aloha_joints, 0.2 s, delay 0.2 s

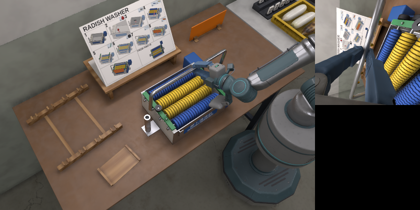R joints -79 10 122 93 -56 -142, 334 460 272, 89 21 -40, -40 -4 -91, 13. Torso joints 72. Base. Camera -240 927 1172, 46 -23 -86, -44 -90 0
[-1.372, 0.167, 2.128, 1.624, -0.983, -2.470, 0.14, 0.072, 0.000, 0.000, 0.000]

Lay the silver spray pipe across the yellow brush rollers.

[-1.430, 0.268, 2.035, 1.690, -1.087, -2.493, 0.00, 0.072, 0.000, 0.000, 0.000]
